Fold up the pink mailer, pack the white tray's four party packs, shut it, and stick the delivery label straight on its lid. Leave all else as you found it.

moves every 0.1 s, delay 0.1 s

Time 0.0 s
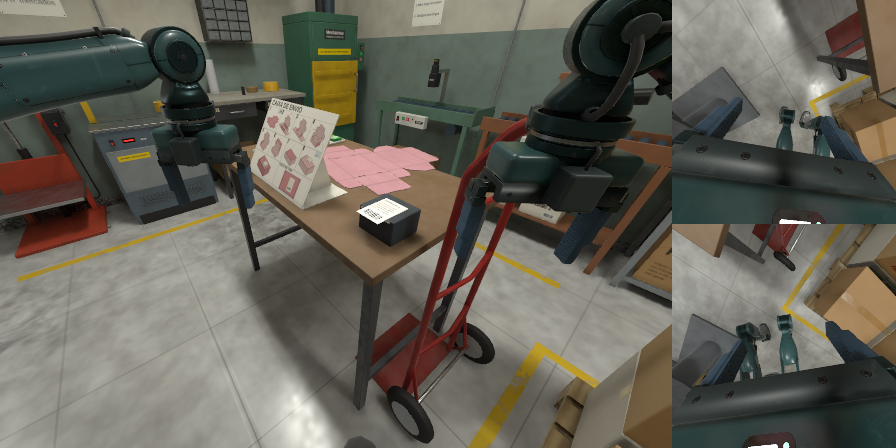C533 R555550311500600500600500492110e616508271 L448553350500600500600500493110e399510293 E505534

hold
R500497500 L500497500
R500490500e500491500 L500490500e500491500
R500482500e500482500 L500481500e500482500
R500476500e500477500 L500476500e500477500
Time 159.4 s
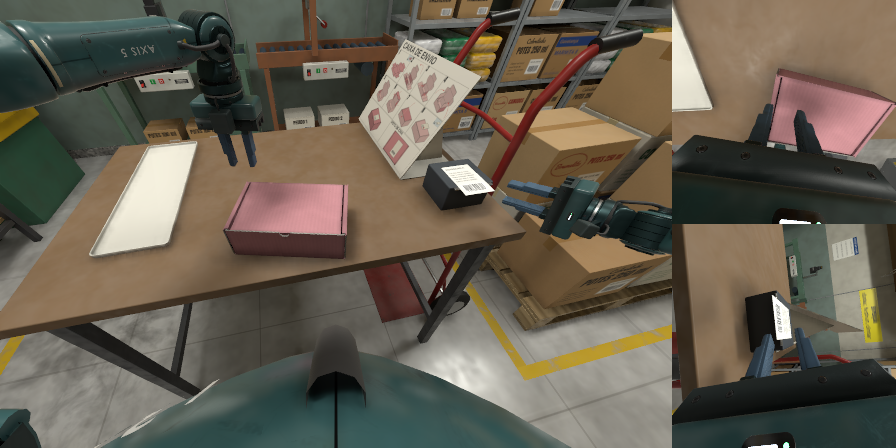C545 R595588363433517572489401512030e633543258 L452572368500600500600500496030e412516304 E500546

R490511512508501508500
R485506518503501503500e491509520
R485502517
R489500512
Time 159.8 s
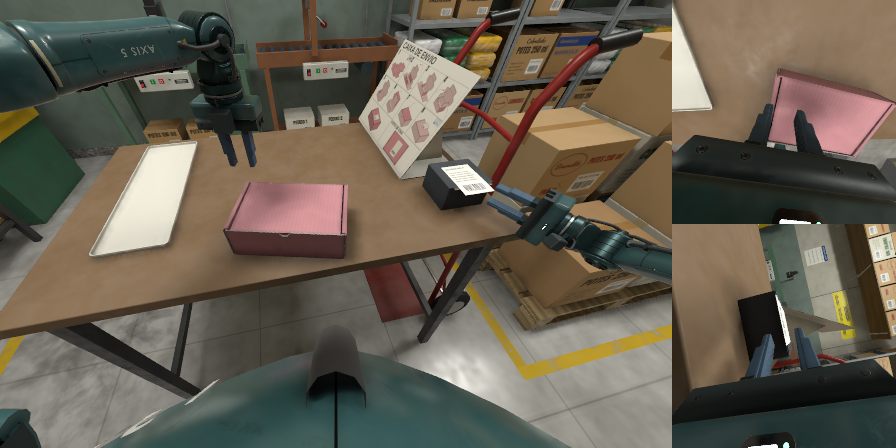C545 R591593368433500574501400500030e629550267 L452572368500600500600500496030e412516304 E500546

R495500506
hold
hold
R500500500500500500470
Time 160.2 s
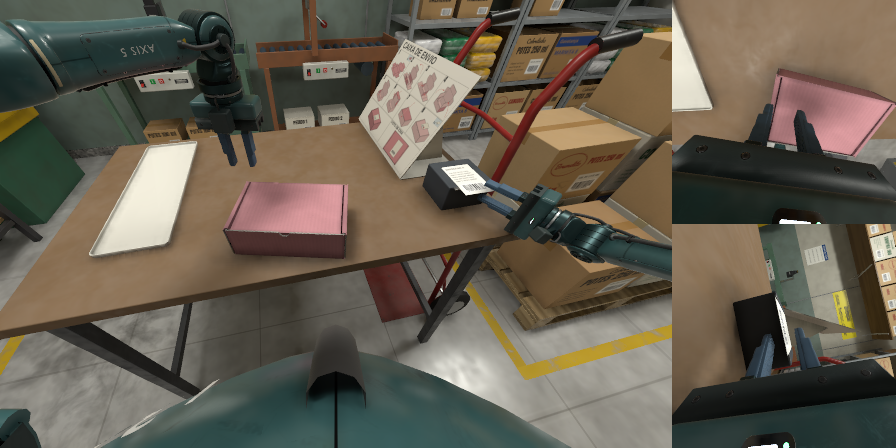C545 R588593371433500574500400500030e628551269 L452572368500600500600500496030e412516304 E500546

hold
hold
hold
hold
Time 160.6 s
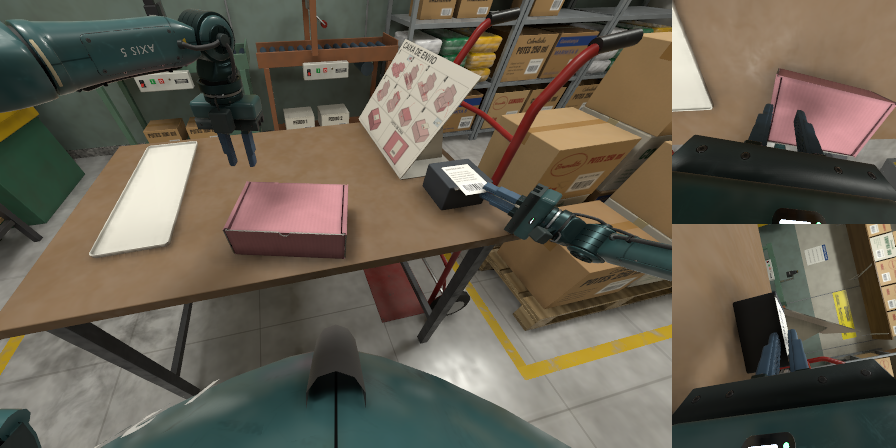C545 R588593371433500574500400500003e628551269 L452572368500600500600500496030e412516304 E500546

hold
hold
hold
R500497500
R500493500
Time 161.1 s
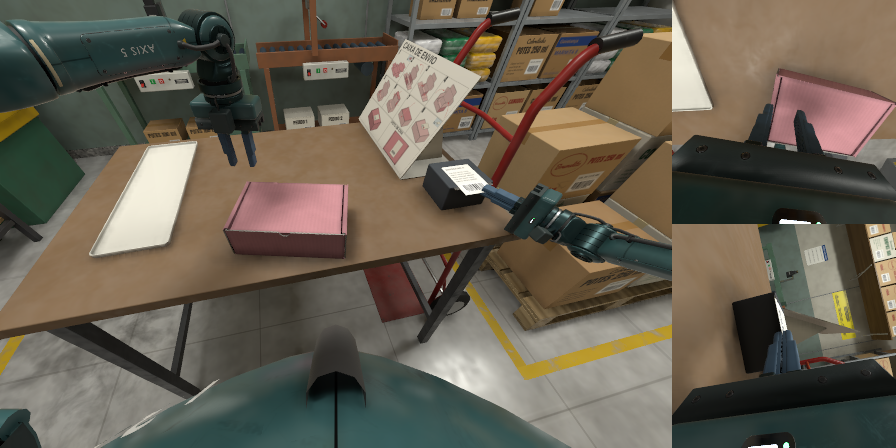C545 R588592371433500574500400500000e628550269 L452572368500600500600500496030e412516304 E500546

R500485500
R498478499
R490469497500501500500
R480464494500503500500
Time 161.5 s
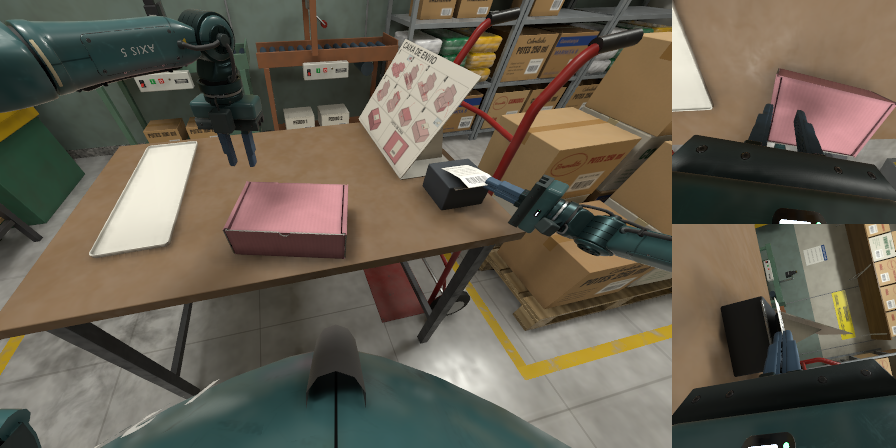C545 R586584371433500575500400500000e630547266 L452572368500600500600500496030e412516304 E500546

R466473491500503500500
R455487488500503500500
R450497487500503500500e500506498
R450500486500503500500e498509502
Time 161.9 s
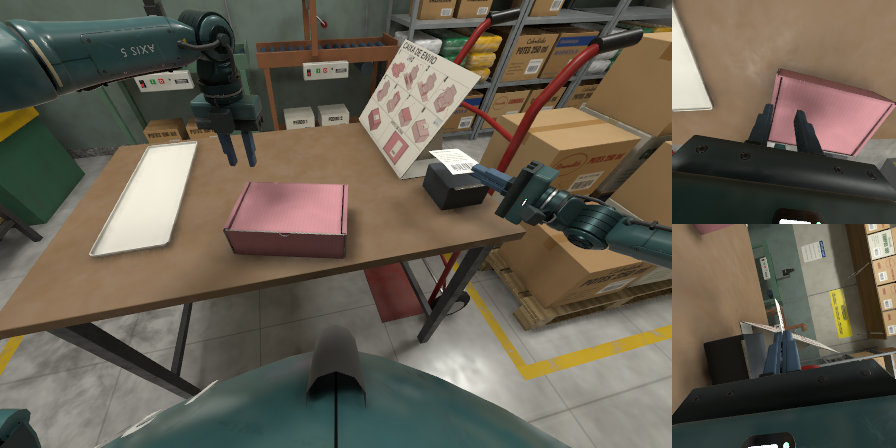C545 R569576367437500578500400500000e631546262 L452572368500600500600500496030e412516304 E500546

R452500487500503500500e496516504
R455501488500503500500
R457501488500503500500
R456500488501503500500
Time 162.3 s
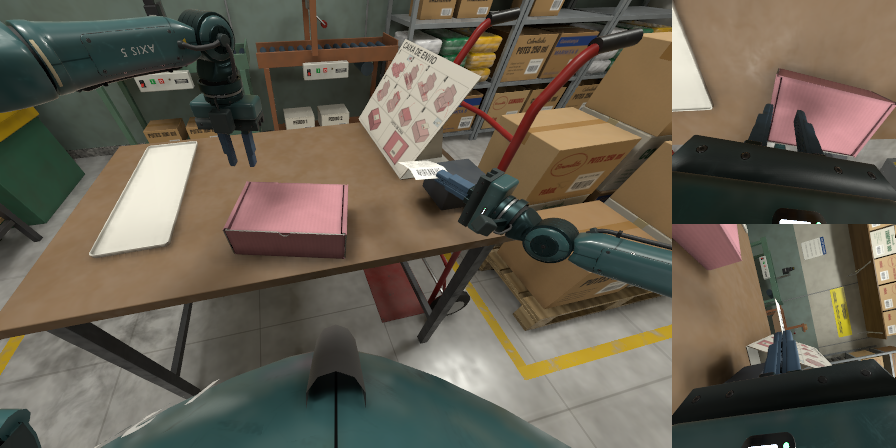C545 R549576361441500580500400500000e629554264 L452572368500600500600500496030e412516304 E500546

R455500488501503500500
R452501488500503499500
R450501487499504499500
R449501486499504499500e476507537
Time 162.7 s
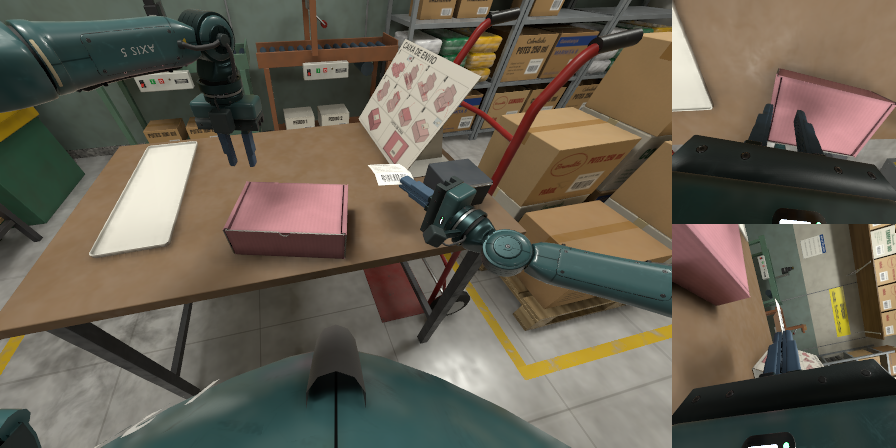C545 R529576356444500583500400500000e623558275 L452572368500600500600500496030e412516304 E500546

R449500486500503499500e470502542
R449500486500503500500e463497546
R449502486500503500500e456494547
R449504486500503500500e449493546
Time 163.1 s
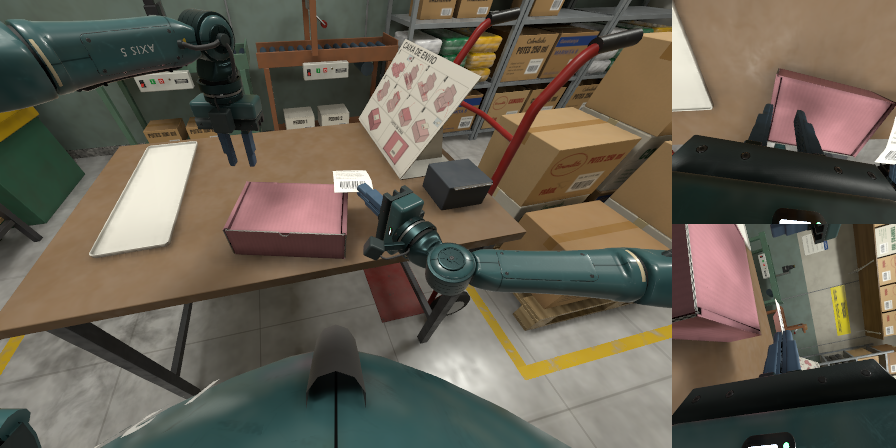C545 R508577350448500586500400500000e608558293 L452572368500600500600500496030e412516304 E500546

R450505487500504500500e445501539
R450507487500504500500
R453508487500503500500
R463507489500503500500
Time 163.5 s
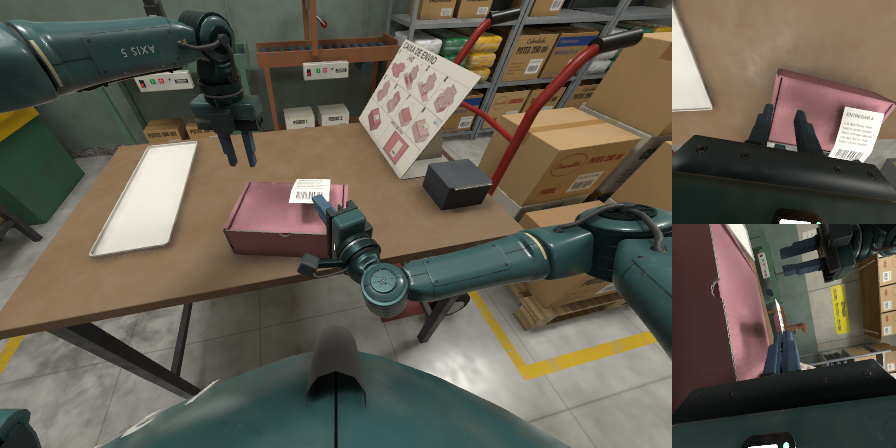C545 R487579344453500588500400500000e585562306 L452572368500600500600500496030e412516304 E500546

R476505493
R489503497
R497501499
hold
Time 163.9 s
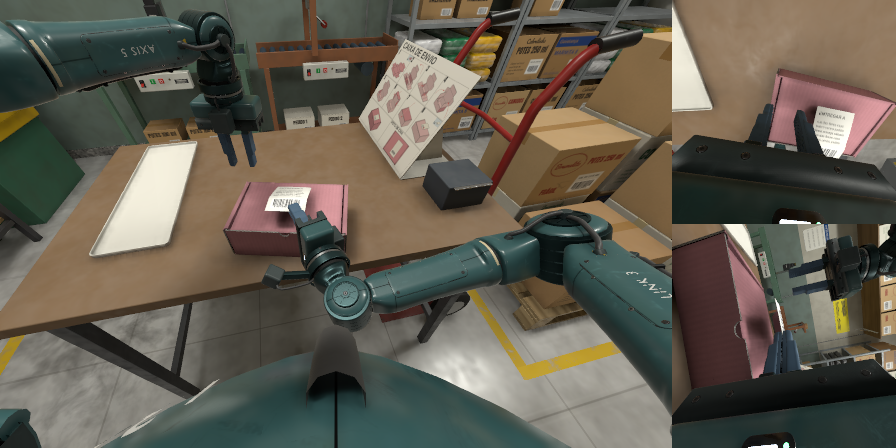C545 R481581342454500589500400500000e577565307 L452572368500600500600500496030e412516304 E500546

hold
R498501505500501500500 L516506500
R497503509500502500500 L532512499
R497507507 L541515499500501500500
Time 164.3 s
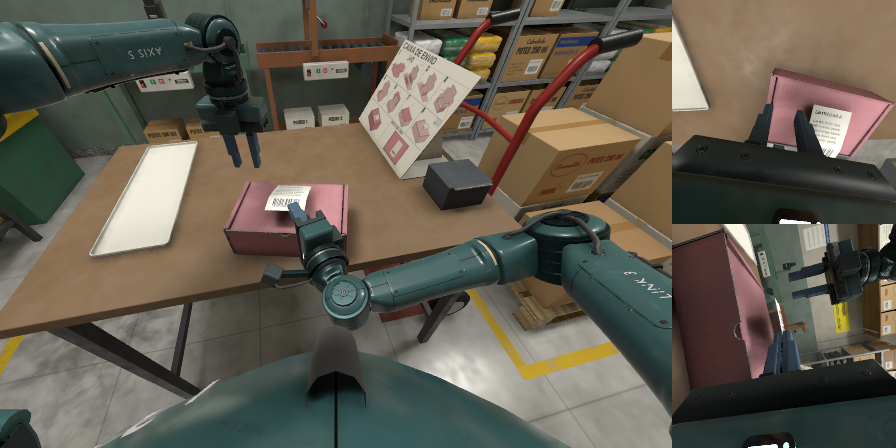C545 R480581344456500590500400500000e576565307 L459574368500600500600500496030e416517306 E500546

R499510503 L540514499
R500511500 L539513499
R500511499 L536515499
R500507499 L523520500
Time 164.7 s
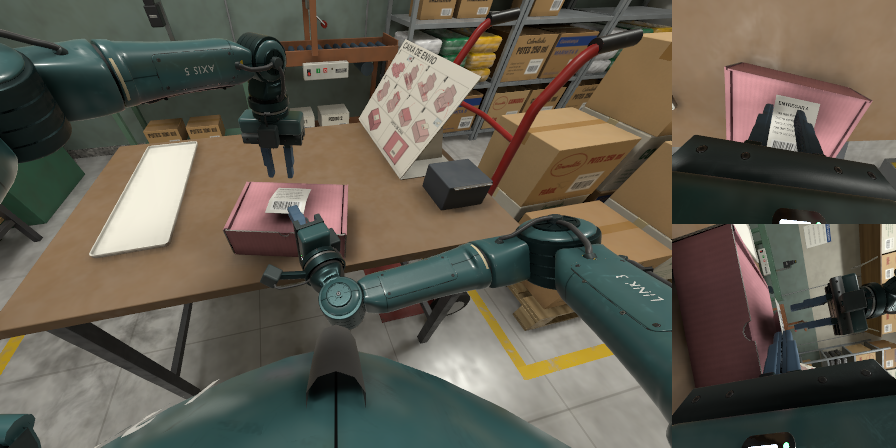C545 R480586345456500590500400500000e575568306 L475581367500600499600500495030e426521310 E500546

L509525500
L500523500
L500517499
L500509500
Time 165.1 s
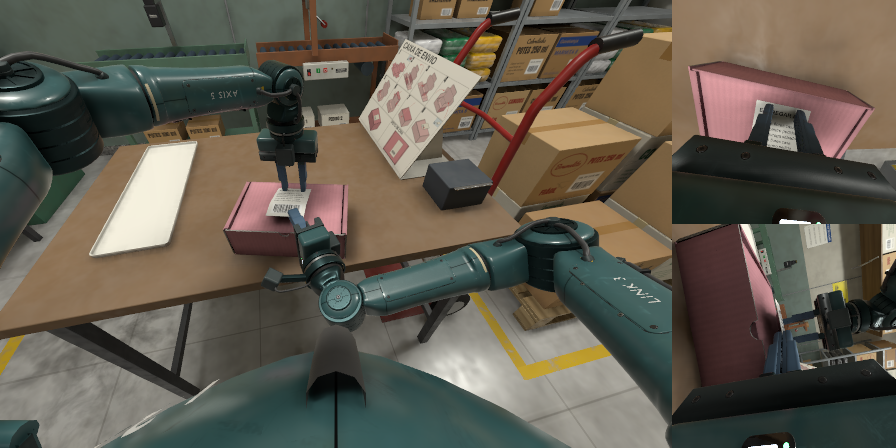C545 R480586345456500590500400500000e575568306 L477589367500600499600500495030e428525311 E500546

L499506501
L499506501
hold
hold
R500499499500500500513
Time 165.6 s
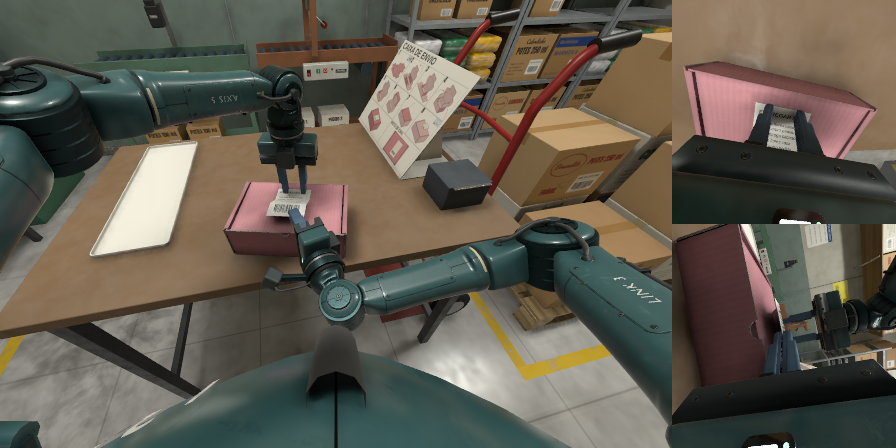C545 R480587345456500590500400500000e575568306 L477590368500600500600500495030e428525312 E500546

R500498499
hold
hold
R503500496
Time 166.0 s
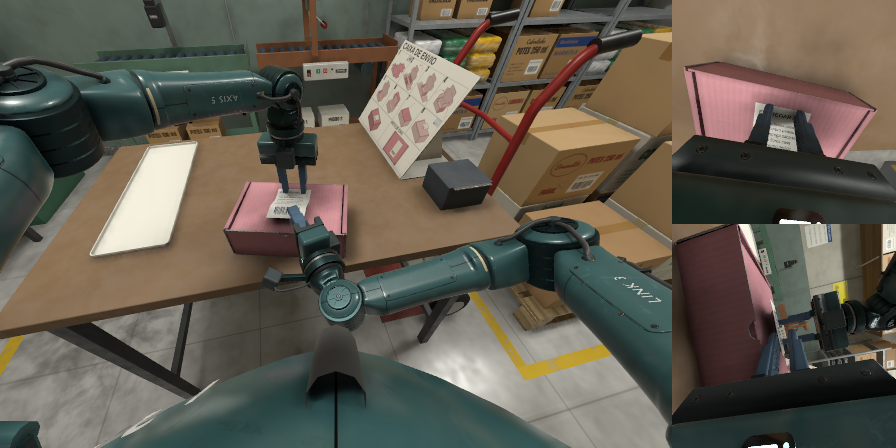C545 R480586345456500590500400500013e575568307 L477590368500600500600500495030e428525312 E500546

R506500490
R509501481
R509502476
R493504474
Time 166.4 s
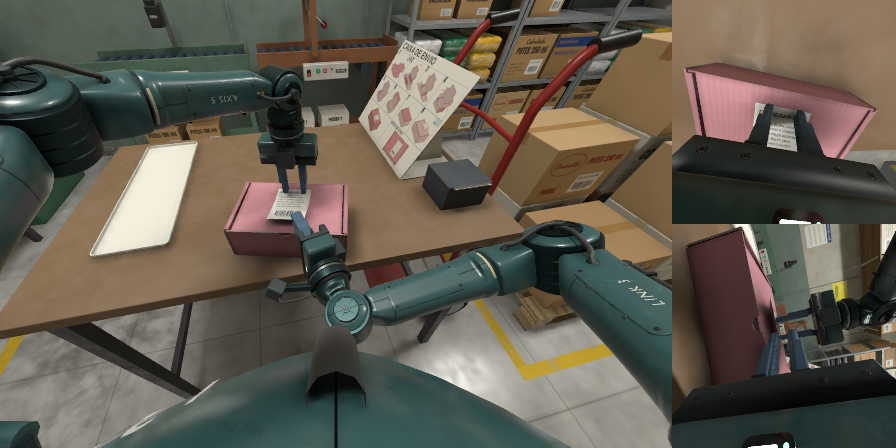C545 R483586337456500590500400500013e578569305 L477590368500600500600500495030e428525312 E500546

R477507477
R476515487e471513499
R485520499 L499505499
R494516506 L499506493
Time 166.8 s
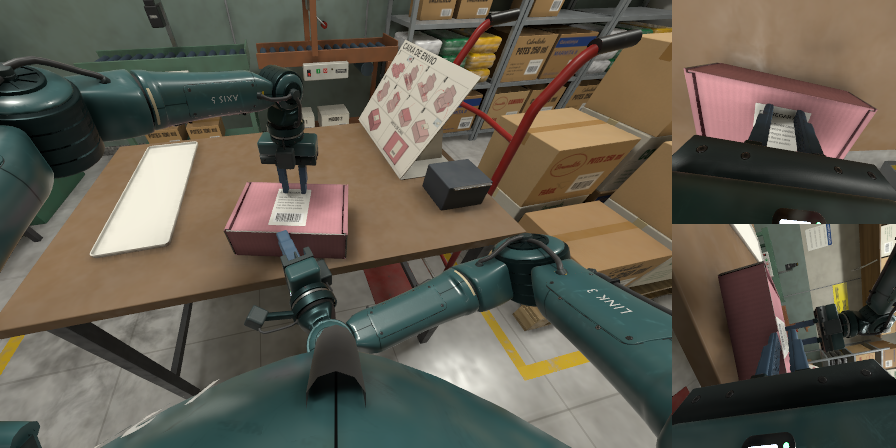C545 R475591331456500590500400500013e568575304 L477590368500600500600500495030e427525312 E500546

R497510506 L498506486e490495497
R499504504 L498506475
L497507467
L497507462
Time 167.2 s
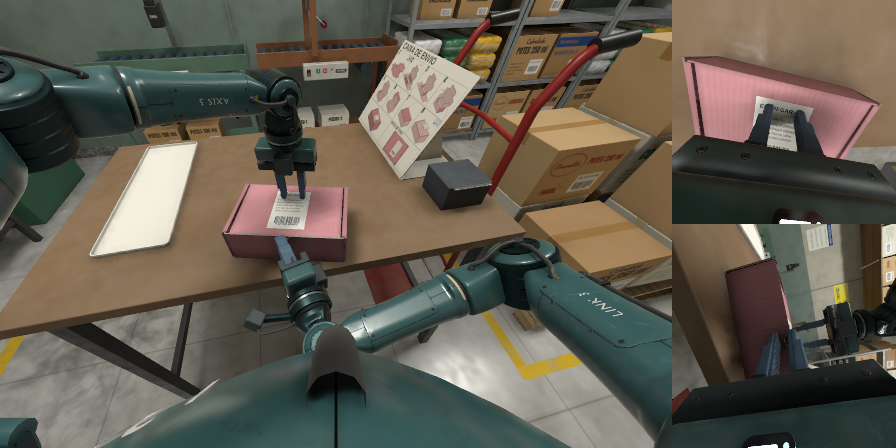C545 R474594332455500589500400500013e568576304 L477590360501600502600499496030e421522309 E500546

R500500503500501500500 L497507461
L498507463498501500500
L498507467
L498506479
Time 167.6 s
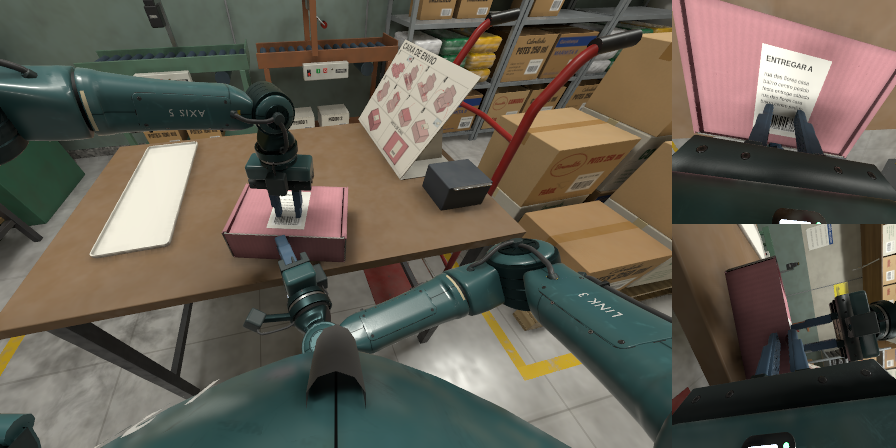C545 R474594332456500590500400500013e568576304 L476590346501600503600499495030e413520306 E500546

hold
hold
hold
R500499502 L496484495498500501540
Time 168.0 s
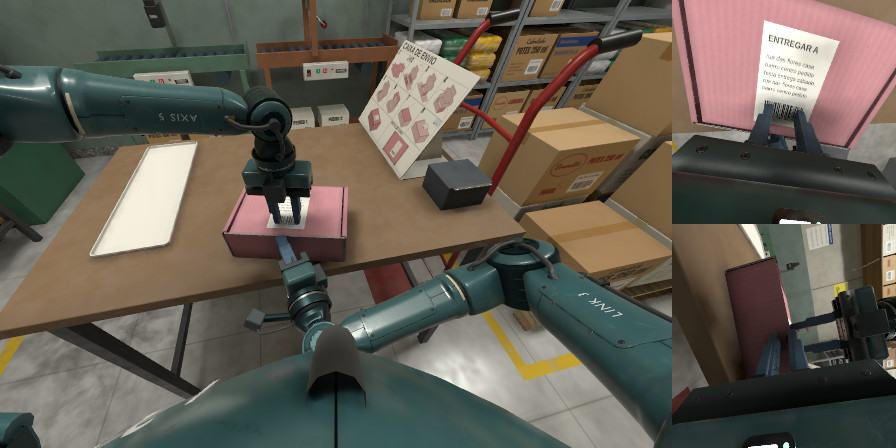C545 R474594333456500590500400500013e568576304 L476590344501600502600500495030e412520305 E500546

L491464493498500501540e493480491
R500500501499500500500 L480454496499500500540
R500501502498500499500 L467461498499499500535
R500502512 L456471501
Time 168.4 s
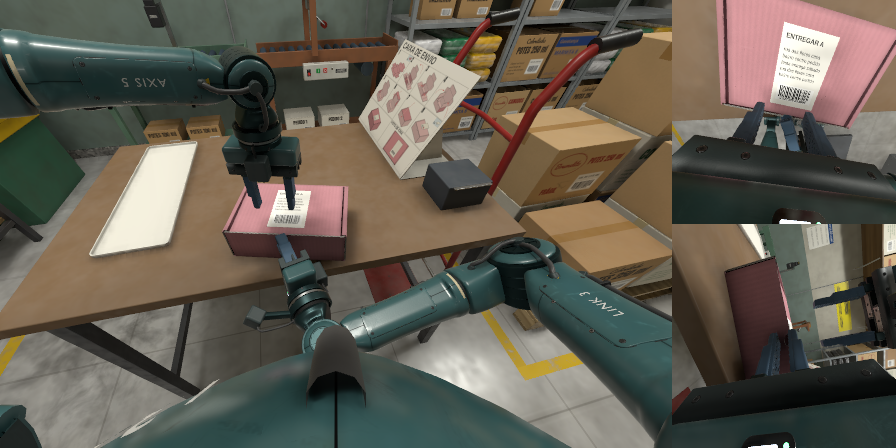C545 R474594333456501590500400501013e568575304 L468575342500600500600500495062e406512300 E500546

R501501522498500499500 L451477503
R502501527 L450480503500499500500
R502501527499500499500 L450481502e473498476
R502501527499500499500 L449483497e474498474
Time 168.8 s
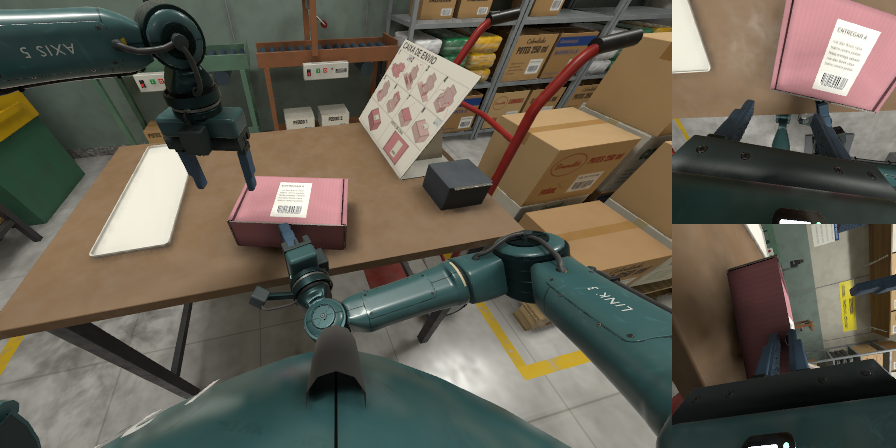C545 R475594343456503590498400503013e570572305 L447566343500600500600500496079e393512290 E500546

R502501527498500499500 L449485492499499500500
R502500527 L450489485
R502500526498500500500 L452492481500499501500
R502501526 L452494477500499501500
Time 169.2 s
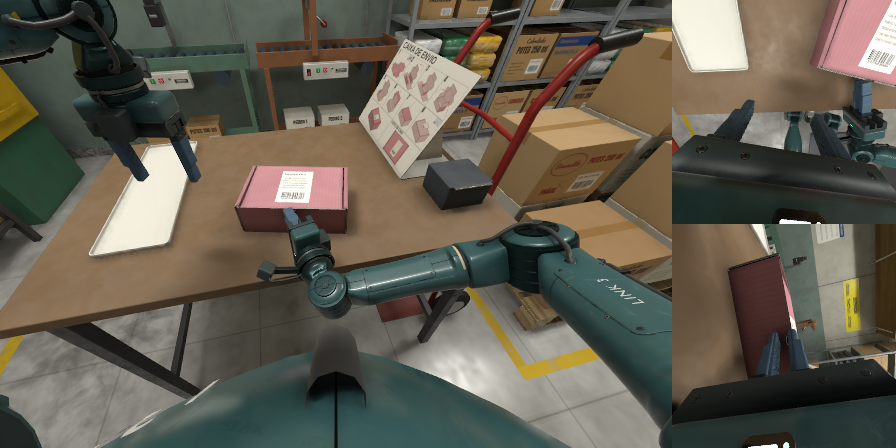C545 R476594355456506590498400505013e571569307 L426560337500600500600500497079e381514277 E500546

R502501526499500499500e499490504 L452494476500499500500
R501501526498500499500 L452495476
R501501525498500499500 L453495476500499500500
R501500516 L453494476499499501500
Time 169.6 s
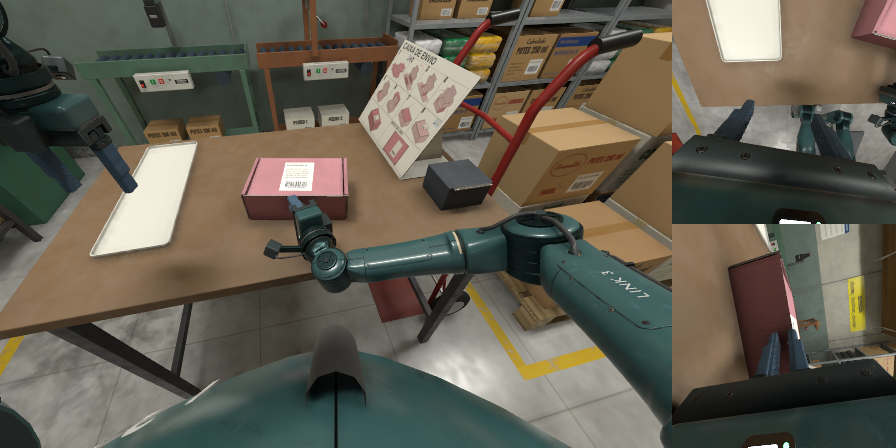C545 R476595366456508590497400508013e570566308 L406558327501600501600499499079e372521261 E500546

L454494477499499501500
L462495481
L472497486500499500500
L486498493
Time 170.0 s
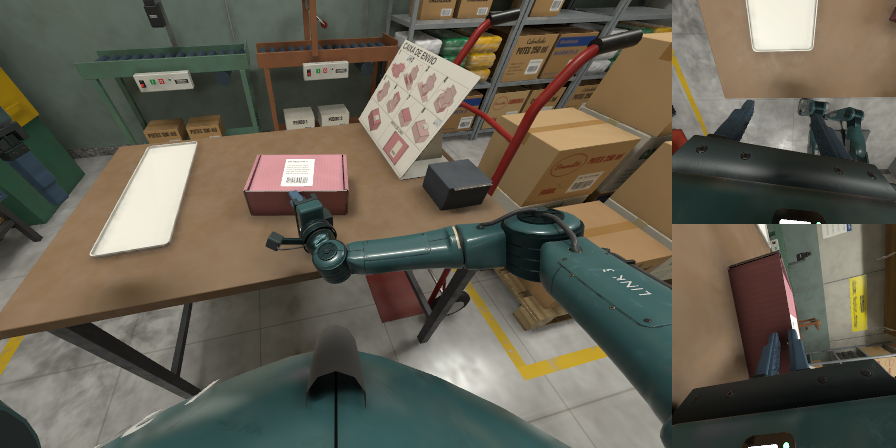C545 R476595367456509590496400508013e570565308 L390556319501600500600499500079e368527251 E500546

R500501500
hold
L500500501
hold
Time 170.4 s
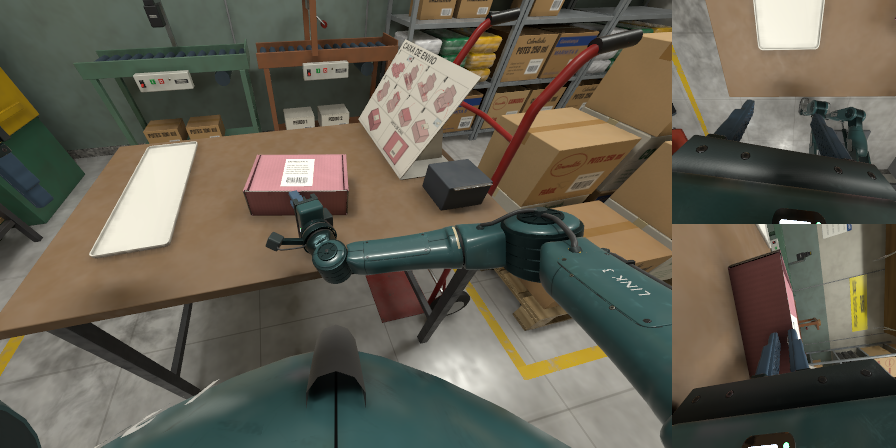C545 R476595367457509590496400508013e570565308 L388556318500600500600500500079e368527250 E500546

hold
hold
L499500500
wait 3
R500500511
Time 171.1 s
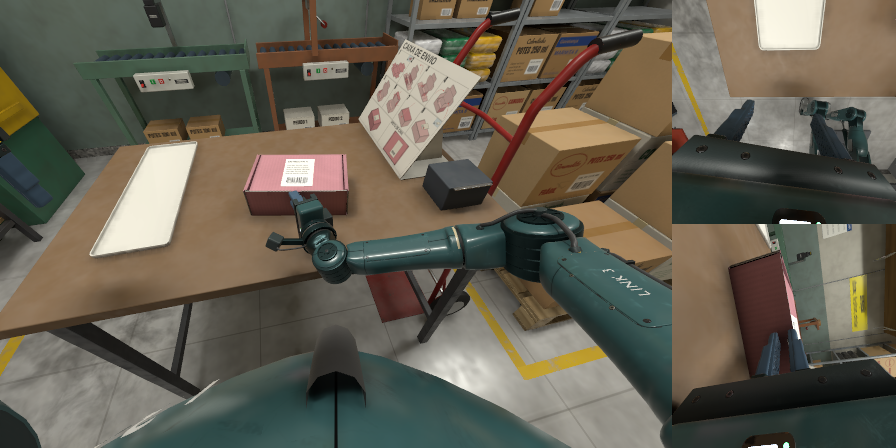C545 R476595367456509590496400508013e570566308 L388556318500600500600500500079e368527250 E500546

R500500523
R500499529
R500499529
R500499529
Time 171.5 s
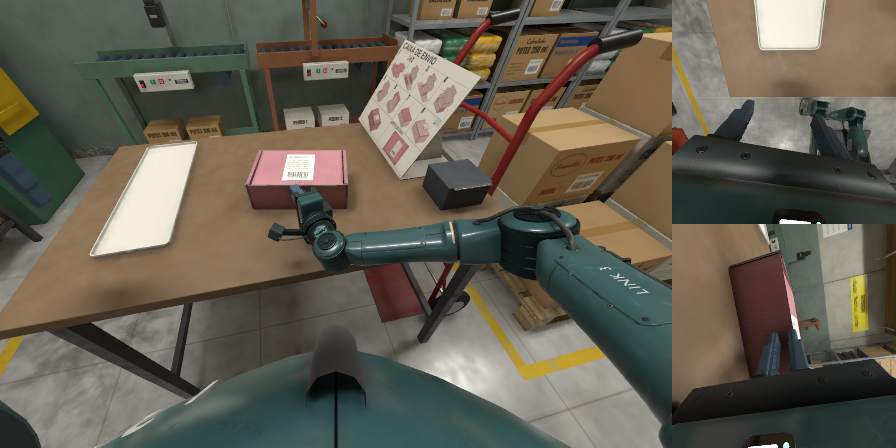C545 R476595376456509590496400508013e567564309 L388556318500600500600500500079e368527250 E500546

R500500529
R500500528
R501500527
R501500528
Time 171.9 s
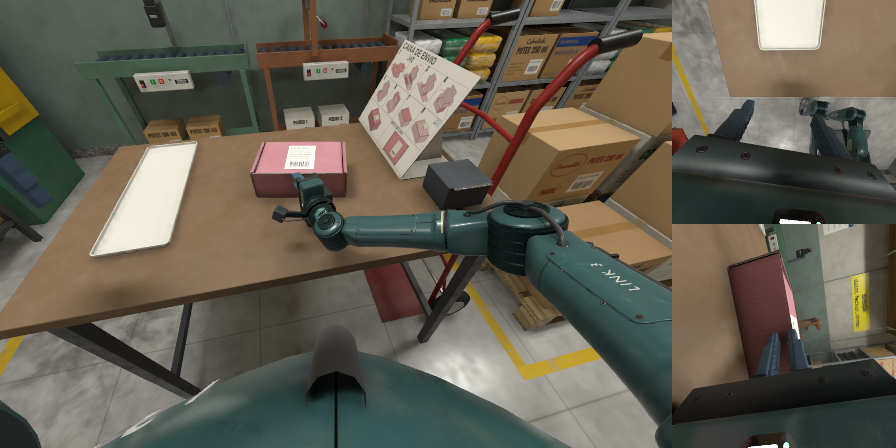C545 R476595388456509590496400508013e562563310 L388556318500600500600500500079e368527250 E500546

R500499523
R501493498
R505484471500500500540
R512475463500500500540
